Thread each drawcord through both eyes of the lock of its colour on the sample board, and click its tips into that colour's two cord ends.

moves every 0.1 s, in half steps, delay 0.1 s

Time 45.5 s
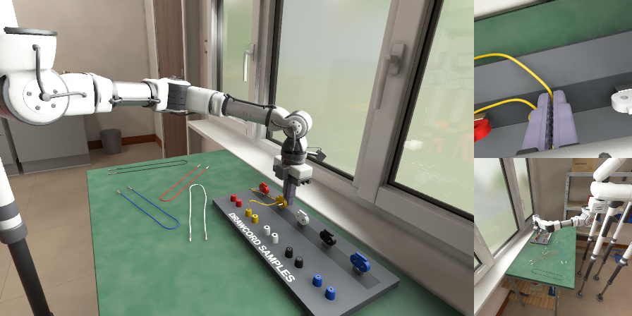C522 R539608424500600500549500413003e454538452

R500500500
hold
hold
hold
R502488499
R503466501e501478502
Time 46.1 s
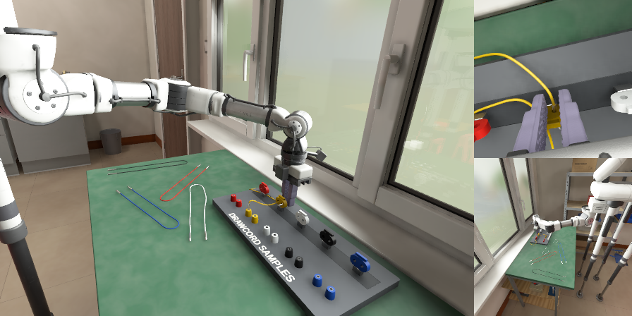C522 R539608424500600500549500413014e454538452

R494458495e495474506
R478468486e488478511
R468488481
R465504480
R474518486
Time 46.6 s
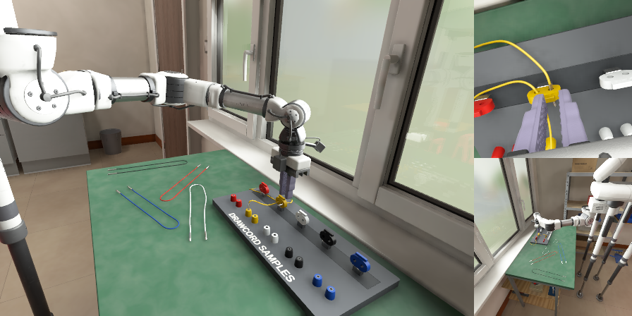C522 R536601422500600500549500413014e452534454

R488530493
R499536498
R502536499
R501526502
R500514500
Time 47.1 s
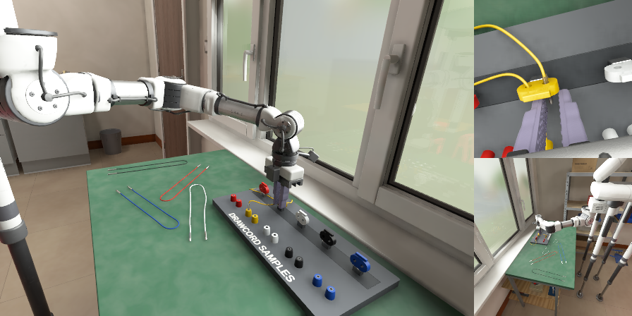C522 R532608420500600500549500413014e450538455

hold
R500500500
hold
R500500500500500500485
hold
R500500500
hold
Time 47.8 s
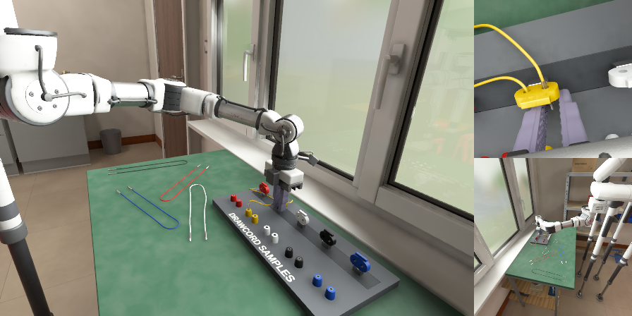C522 R532610420500600500549500413012e450539455

hold
hold
R499500498
R494502495
R486504490
R479506487
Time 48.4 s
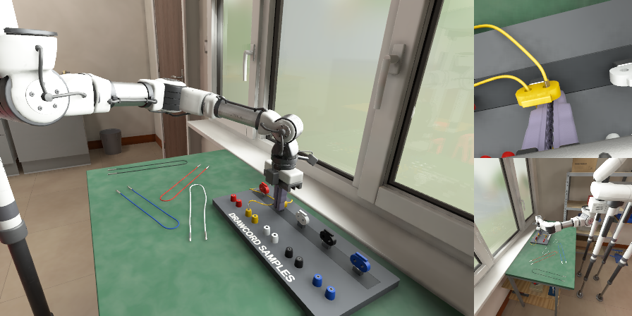C522 R532610420500600500550500413004e450539455

R481508486500500500511e492496506
R489506491
hold
hold
hold
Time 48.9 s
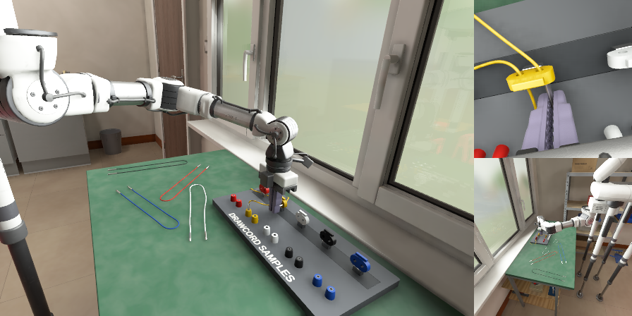C522 R529611417500600501550500413004e448538456

R498500501
R498500501498500501500
R502500503494500509500
R508500504490500517500
R511498505489500520500
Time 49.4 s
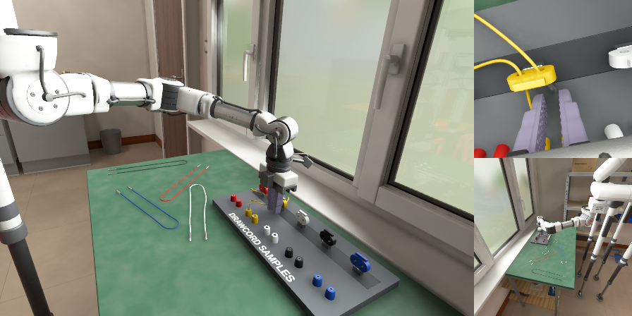C522 R528611418498600499550500413015e448539456

R509498506490500521500
R507498507490500521500
R506498505489500520500
R504498502493500512500
R503500501
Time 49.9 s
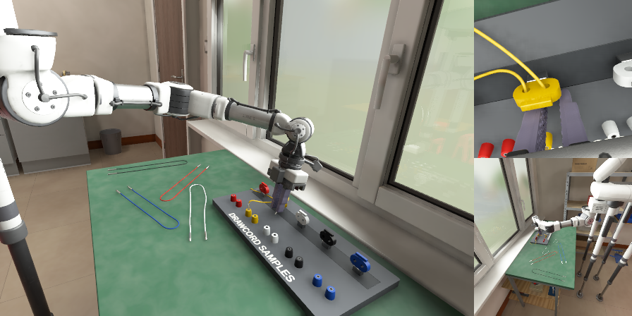C522 R531610419479597488550500413015e456541450

R503500501500500500500
hold
hold
R501500502
R502500503500500500485
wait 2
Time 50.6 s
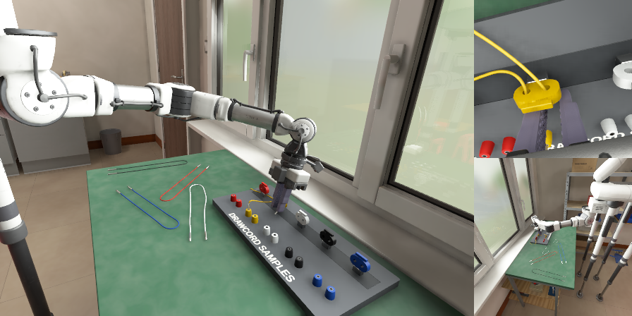C522 R531610419477596487550500413015e457541449

hold
hold
R504500499
R501498497502502496500
R487492485507502488500
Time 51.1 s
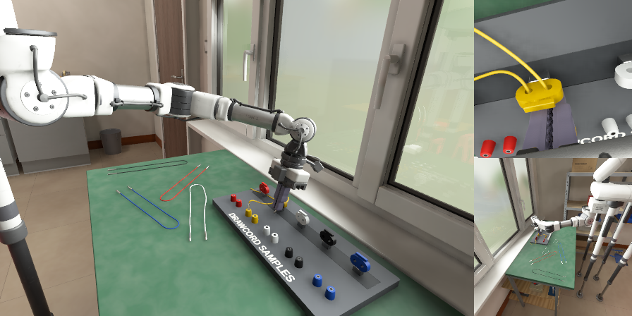C522 R531610420477596487550500413003e457541449

R469484473513500477500e456476535
R457478469518500466500
R456474472522500461500
R458476473522500458500
R459474475523500455500
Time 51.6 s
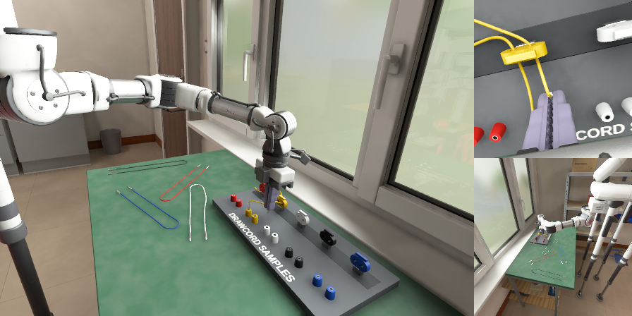C522 R523606414500600501549501413002e446536458

R460476476525500454500
R465482480524500457500e466486514
R478498486522500461500e478498510
R491512494518500466500e489514502
R499514498510502479500e492512503
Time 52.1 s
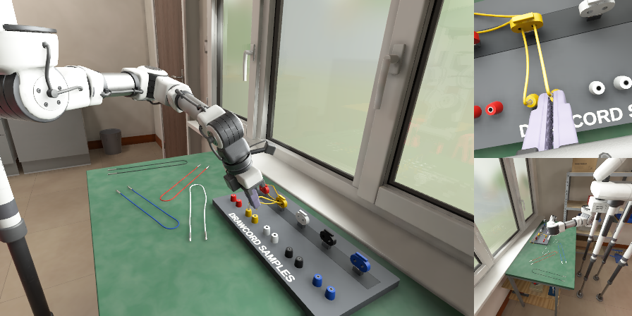C522 R514601408538590522550500413003e434532463

R502504499504502492500e500502500
R500500500
hold
hold
R500504500
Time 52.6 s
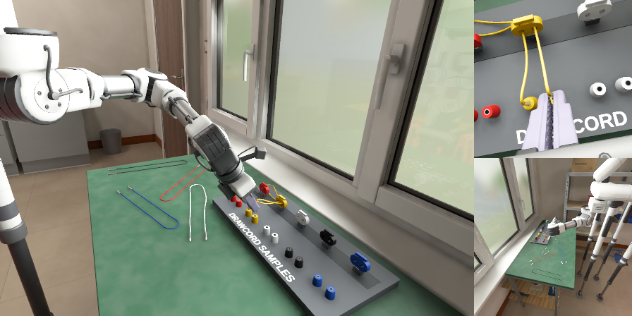C522 R514603408546585526549500413003e434533463

R498508501
R498510501
R498508501
R500508500
R500510500
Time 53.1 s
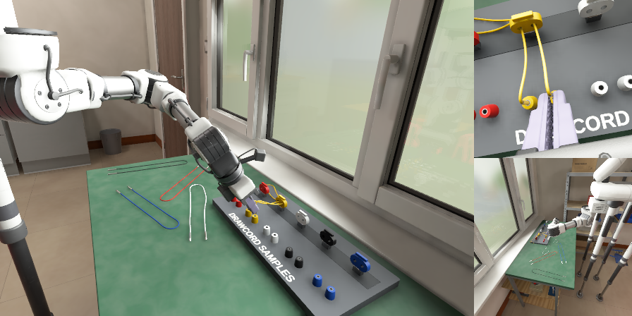C522 R514604408546585526549500413003e434535463

R500510500
R500508500
hold
R500504500
hold
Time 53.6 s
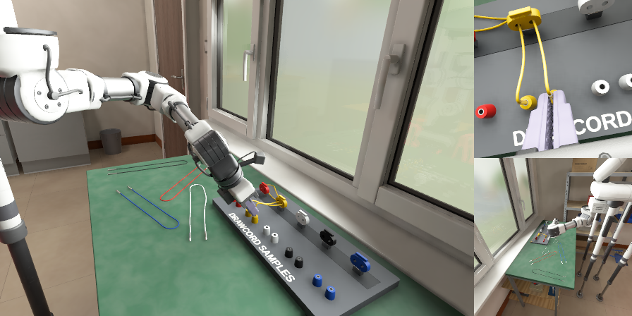C522 R514606408546585526549500413003e434536463

hold
R500510500
R500516500
R500520500
R500522500
R500520500
hold
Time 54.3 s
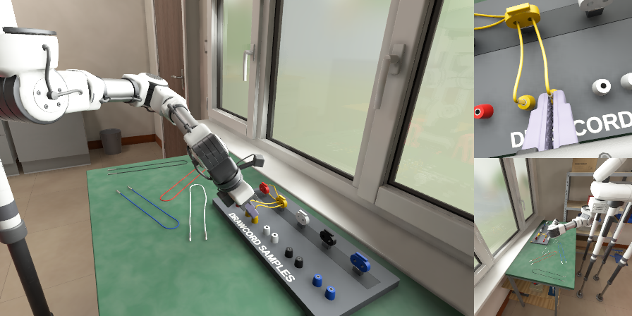C522 R514608408547584527549500413003e434538463

hold
R500506500
R500502500498500501512
R500500500
hold
hold
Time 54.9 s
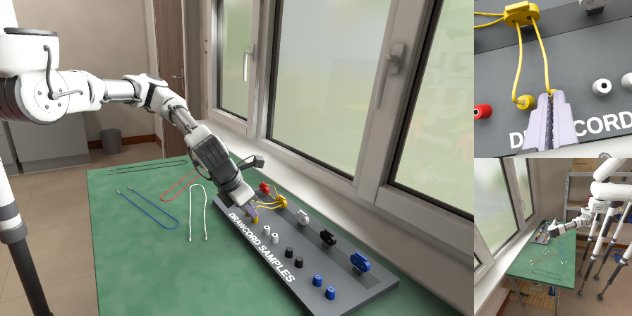C522 R514609408547584526549500413003e433538463

hold
hold
R500496500499500503500
R497476499495500511500e504476499
R493454497489500520500e501456504
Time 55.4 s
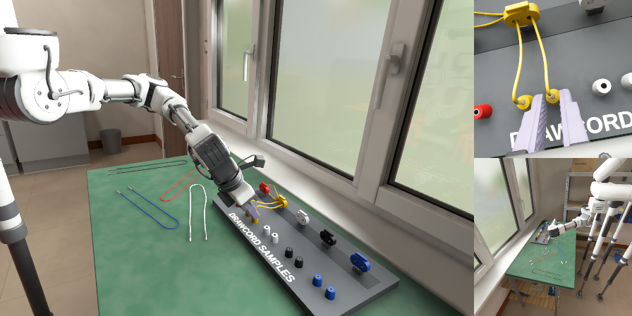C522 R514608408545585526549500413015e434537463

R492442496485500525500
R492444496487500523500
R496462498491500516500
hold
hold
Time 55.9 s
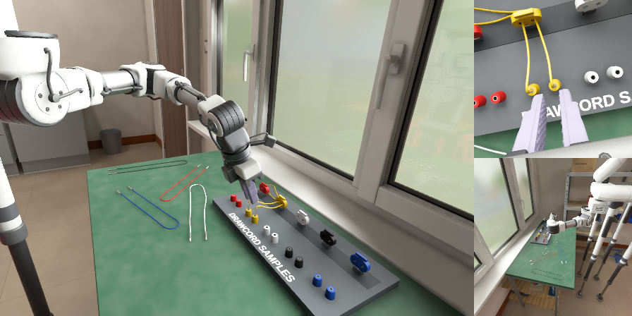C522 R512596407530594517549500413015e434528463

hold
hold
R487500531498522511500
R473502564497544524528
R464500590494560531500
R459500596494568533500
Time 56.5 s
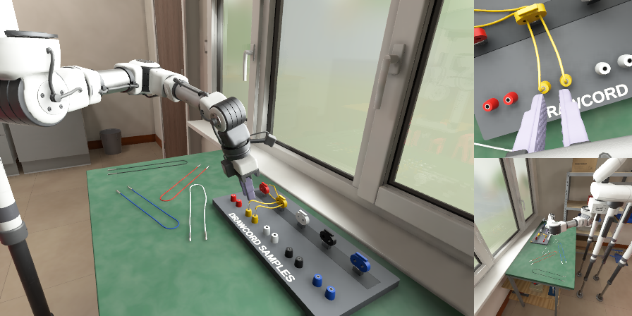C522 R509596413524596512535502406015e427527465

R456498602495572532500
R457498604497574528500e456482506
R458500601501572519500e453486505
R458500599500570510500e447492504
R458500599501572504500e442496503
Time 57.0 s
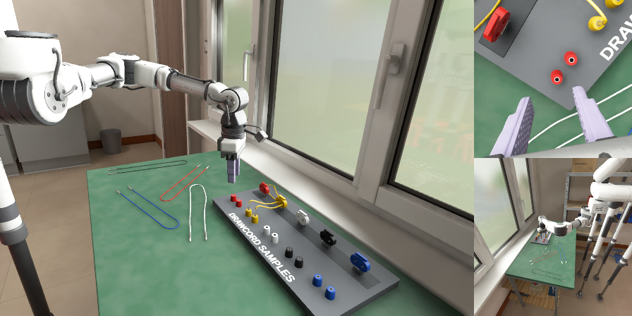C522 R498596440502600500472501404043e412522468

R458500601501574502500e441498502
R455500605500576500500e440504500
R455498608500578500500e448506499
R454500611500580500500e450508498
R454500611502580499500e459504496
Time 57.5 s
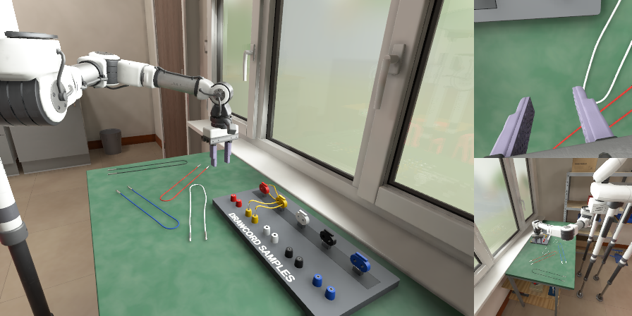C522 R486595467500600499418500442043e397523468

R455508608502580499500e466508496
R456514602500576500500e476512497
R461528592500568500500
R466540579502558499500
R475548563502548499500
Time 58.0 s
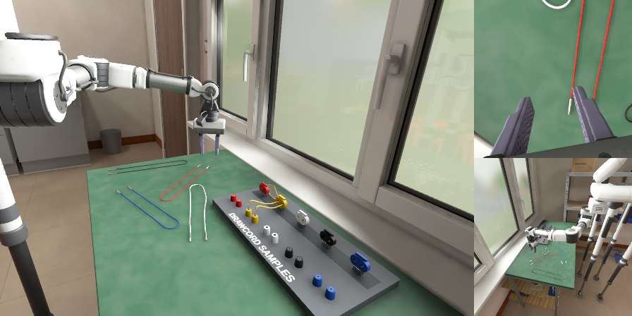C522 R475598494500600499400500507043e389526468

R480548550501538502500
R489532527501522502500
R497512509
R498500501502502499500
hold
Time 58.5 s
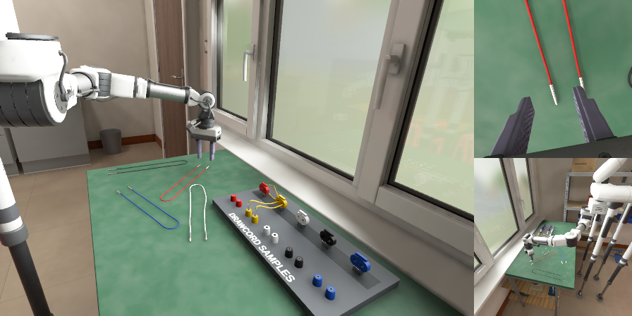C522 R470608505500600500406500535043e390533468

hold
R502520496500496500500e506502501
R502542492500496500470
R500548493500496500500
R499540496
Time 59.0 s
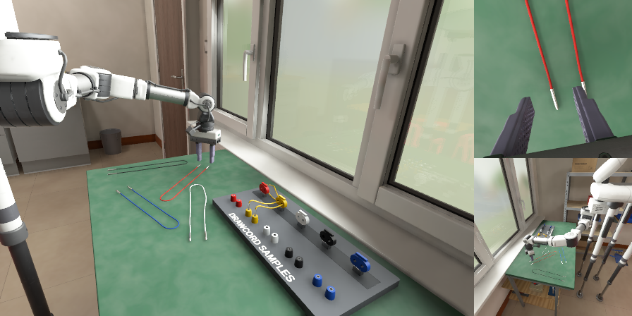C522 R470612504500600500406500534043e390534468

R501530497500498500500
R501520497
R502512499
R500504500
hold
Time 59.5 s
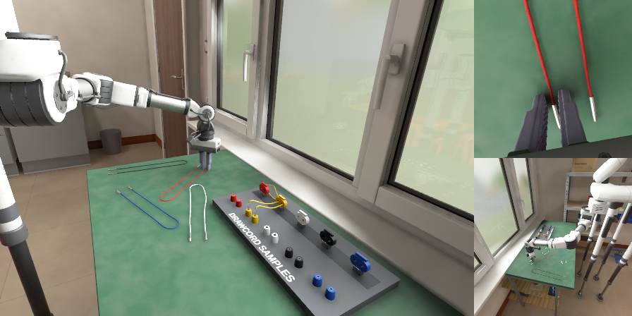C522 R470619503500600500405500532013e390538467

hold
R500502500
R500500500500500500486
hold
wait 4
R500494500
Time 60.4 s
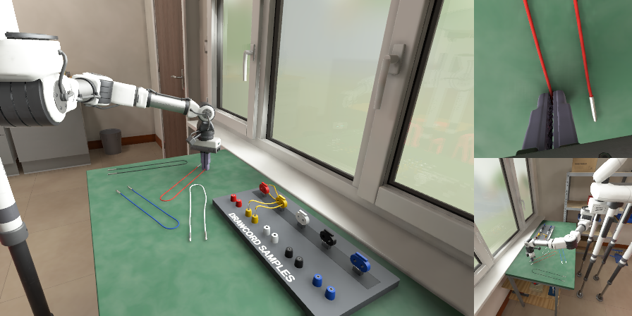C522 R470619503500600500405500532003e390538467

R501470504
R503448508e498468501
R502460506
R501484502
hold
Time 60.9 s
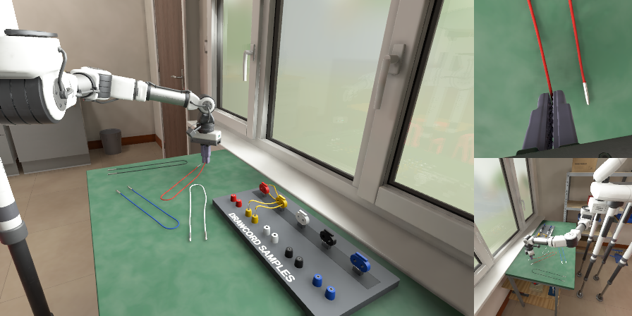C522 R470611505500600500405500532003e390533468

hold
R526496492500478500500
R554494480500456500500
R579492470500440500500e565498507
R590492468501430502500e577496503
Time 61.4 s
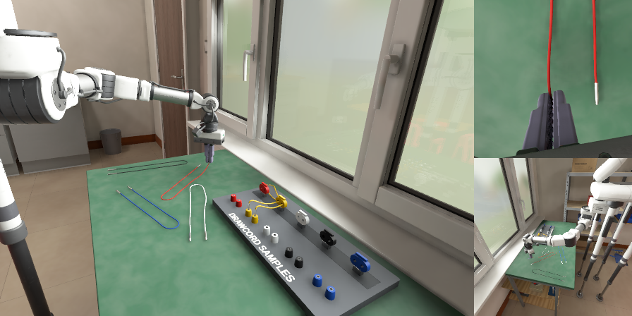C522 R476610502500600500401500517003e394534468

R594488468501424502500e582498500
R596488466502422499500e585500498
R597490465502422499500e584502492
R597488465502424499500e586498488
R596488466502424499500e590500483
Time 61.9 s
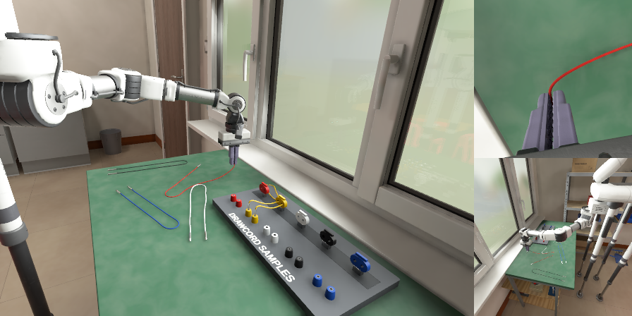C522 R501608494500600500412500452003e415534468

R594490468500424500500e592502476
R588490469500428500500e583498473
R580494468502434499500e580500472
R573496458502432499500e566502472
R568496444502428499500e556498472
